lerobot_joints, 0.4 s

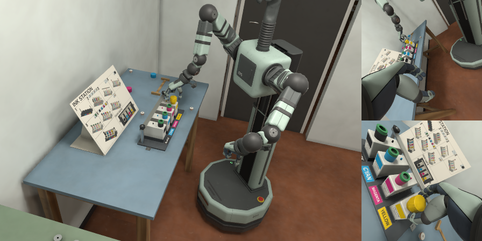R joints 140 -3 21 131 33 20 37, 450 -169 945, -1 -1 -100, 94 -33 0, 48, tips 13 9 105, 19 70 106, 5 70 105, -8 34 55. L joints 137 44 -15 72 -35 -73 -98, 454 429 1011, 0 0 -100, 0 100 0, 39, tips 13 -14 105, 20 -65 105, 5 -65 105, -8 -34 56. Torso joints 758. Base. Camera 1070 1144 1864, -37 -72 -59, -91 41 7
{"right_j1.pos": 139.8, "right_j2.pos": -3.0, "right_j3.pos": 20.8, "right_j4.pos": 130.6, "right_j5.pos": 33.0, "right_j6.pos": 19.9, "right_j7.pos": 36.8, "right_grip.pos": 60, "right_thumb_x.pos": 12.8, "right_thumb_y.pos": 9.1, "right_thumb_z.pos": 104.7, "right_index_x.pos": 19.5, "right_index_y.pos": 70.0, "right_index_z.pos": 105.7, "right_middle_x.pos": 5.3, "right_middle_y.pos": 69.6, "right_middle_z.pos": 105.4, "right_ring_x.pos": -8.4, "right_ring_y.pos": 34.1, "right_ring_z.pos": 55.0, "left_j1.pos": 137.2, "left_j2.pos": 44.2, "left_j3.pos": -15.4, "left_j4.pos": 72.4, "left_j5.pos": -34.6, "left_j6.pos": -73.0, "left_j7.pos": -98.3, "left_grip.pos": 48, "left_thumb_x.pos": 13.2, "left_thumb_y.pos": -13.8, "left_thumb_z.pos": 104.7, "left_index_x.pos": 19.7, "left_index_y.pos": -65.0, "left_index_z.pos": 105.3, "left_middle_x.pos": 5.3, "left_middle_y.pos": -65.0, "left_middle_z.pos": 105.1, "left_ring_x.pos": -8.2, "left_ring_y.pos": -33.6, "left_ring_z.pos": 55.6, "t1.pos": 758.1, "forward.pos": 0.0, "left.pos": 0.0, "turn_left.pos": 0.0}

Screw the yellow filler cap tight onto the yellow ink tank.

{"right_j1.pos": 141.1, "right_j2.pos": 14.6, "right_j3.pos": 7.6, "right_j4.pos": 131.0, "right_j5.pos": 1.2, "right_j6.pos": 23.8, "right_j7.pos": -25.5, "right_grip.pos": 60, "right_thumb_x.pos": 12.4, "right_thumb_y.pos": 8.3, "right_thumb_z.pos": 104.7, "right_index_x.pos": 19.5, "right_index_y.pos": 69.6, "right_index_z.pos": 105.7, "right_middle_x.pos": 5.2, "right_middle_y.pos": 70.3, "right_middle_z.pos": 105.4, "right_ring_x.pos": -8.4, "right_ring_y.pos": 33.5, "right_ring_z.pos": 54.6, "left_j1.pos": 137.1, "left_j2.pos": 44.2, "left_j3.pos": -15.5, "left_j4.pos": 72.4, "left_j5.pos": -34.7, "left_j6.pos": -72.9, "left_j7.pos": -98.3, "left_grip.pos": 47, "left_thumb_x.pos": 13.4, "left_thumb_y.pos": -13.7, "left_thumb_z.pos": 104.6, "left_index_x.pos": 19.7, "left_index_y.pos": -65.5, "left_index_z.pos": 105.3, "left_middle_x.pos": 5.1, "left_middle_y.pos": -65.1, "left_middle_z.pos": 105.2, "left_ring_x.pos": -8.2, "left_ring_y.pos": -33.6, "left_ring_z.pos": 55.7, "t1.pos": 758.3, "forward.pos": 0.0, "left.pos": -0.1, "turn_left.pos": 0.0}
